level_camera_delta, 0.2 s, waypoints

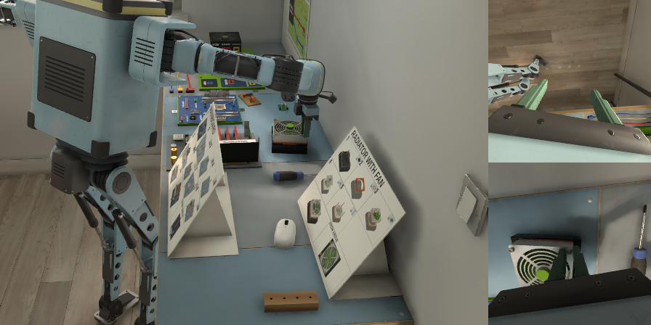R 236 945 1737, 0 100 0, 23 0 -97, 14. L -624 758 2076, -1 100 1, 20 -1 98, 82. Base. Camera 1021, 1 53 85, 100 -2 0

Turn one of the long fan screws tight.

R500501500500455500508 L500500500 B500500500
